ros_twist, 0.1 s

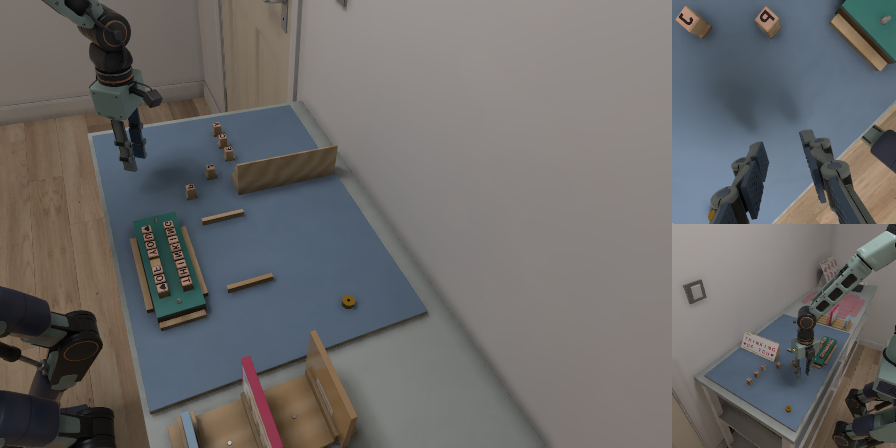R 375 228 89, 0 -1 -100, -55 -84 1, 36. Base. Camera 351 -670 781, 37 59 -72, 90 -42 11

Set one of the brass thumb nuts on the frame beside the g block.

twist: {linear: {x: -0.005, y: 0.244, z: -0.024}, angular: {x: 0.00, y: 0.01, z: 0.89}}
gripper: {position: 0.036}
cmd_vel: {linear: {x: 0.000, y: 0.000}, angular: {z: 0.00}}
